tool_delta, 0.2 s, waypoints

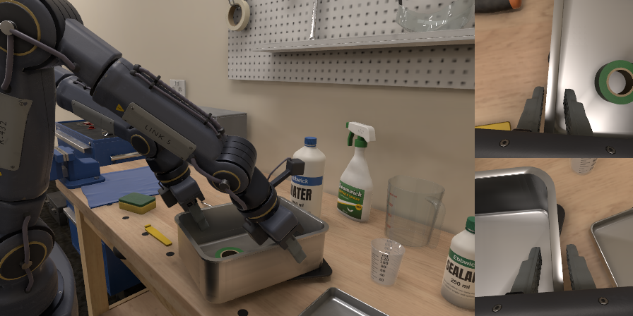R 107 318 514, 51 82 27, 47 0 -88, 28. L -77 321 627, 36 91 19, 46 0 -89, 23. Camera 1281, 0 27 96, 100 -1 0

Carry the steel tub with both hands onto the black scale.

R500500500500500500507 L500500500500501500513
